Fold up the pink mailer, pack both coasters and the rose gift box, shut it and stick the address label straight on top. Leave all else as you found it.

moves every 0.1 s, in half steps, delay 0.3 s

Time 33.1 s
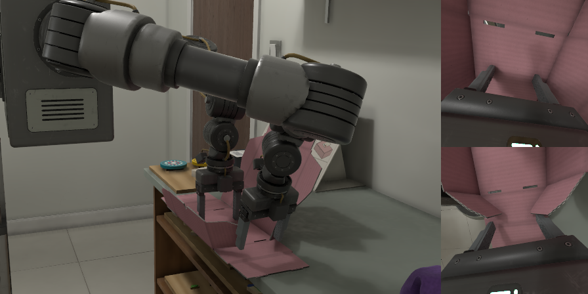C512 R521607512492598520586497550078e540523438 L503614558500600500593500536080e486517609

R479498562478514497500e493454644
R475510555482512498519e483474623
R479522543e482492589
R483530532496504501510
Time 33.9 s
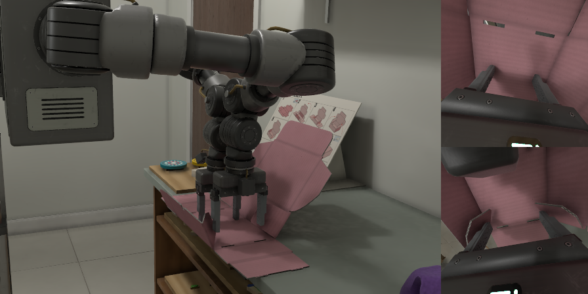C512 R513609530500600500592500540100e539514482 L503614558500600500593500536080e486517609

R501524503500500500500 L485466514496496494500
L469422529491490490509
R502516501 L454398560486486485500e452426615
L439408580486486487507e432432629
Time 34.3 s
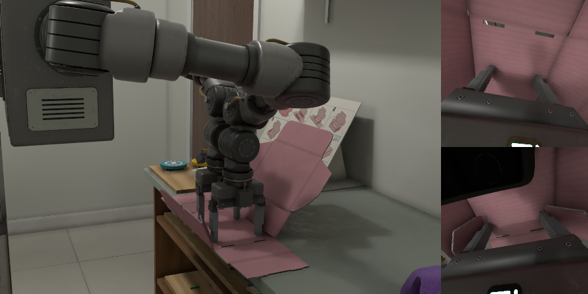C512 R513614531500600500591500540100e538518483 L502613558501600499593500536086e485516610

L423434594486486487500
L412454597485484488506
L399484597485484488500
L400500588487486489500
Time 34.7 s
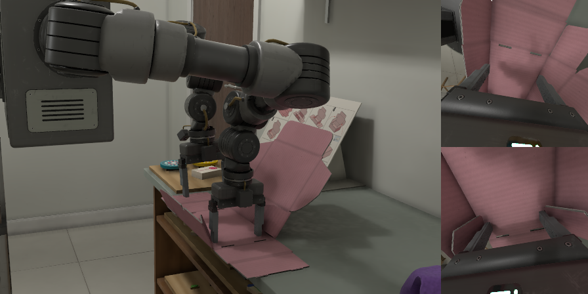C512 R513614531500600500591500540100e538518483 L491596571511599491589494545100e474504633

L429508558492492493500
hold
hold
hold
